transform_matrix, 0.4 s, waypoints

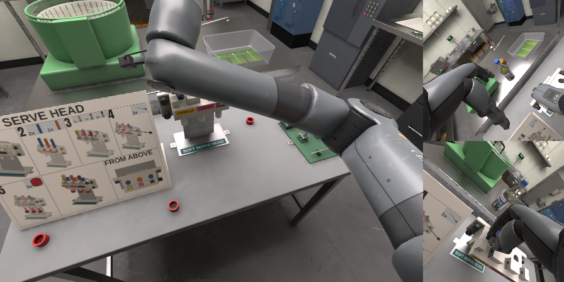R 555 92 254, 8 -6 -100, 94 32 6, 5, tips 13 37 121, 23 46 121, 6 70 126, -14 43 56. L 574 193 485, 0 0 -100, -100 0 0, 96, tips 17 13 122, 29 -106 123, 6 -107 125, -18 -107 121. Base. Head 0 50. Camera 124 0 552, 65 0 -76, 0 -100 0
right matrix: -0.318 0.945 0.079 0.555 0.945 0.323 -0.055 0.092 -0.078 0.057 -0.995 0.254; gripper: 0.005; thumb: 0.013 0.037 0.121; index: 0.023 0.046 0.121; middle: 0.006 0.070 0.126; ring: -0.014 0.043 0.056
left matrix: -0.001 -1.000 0.002 0.574 -1.000 0.001 -0.001 0.193 0.001 -0.002 -1.000 0.485; gripper: 0.096; thumb: 0.017 0.013 0.122; index: 0.029 -0.106 0.123; middle: 0.006 -0.107 0.125; ring: -0.018 -0.107 0.121
base: 0.000 0.000 0.000
head: -0.001 0.864

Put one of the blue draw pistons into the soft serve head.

right matrix: -0.318 0.946 0.062 0.555 0.945 0.321 -0.056 0.092 -0.073 0.041 -0.996 0.261; gripper: 0.034; thumb: 0.017 0.019 0.123; index: 0.026 0.069 0.123; middle: 0.006 0.079 0.125; ring: -0.014 0.042 0.061
left matrix: 0.000 -1.000 0.000 0.577 -1.000 0.000 0.000 0.193 0.000 0.000 -1.000 0.484
head: -0.005 0.864
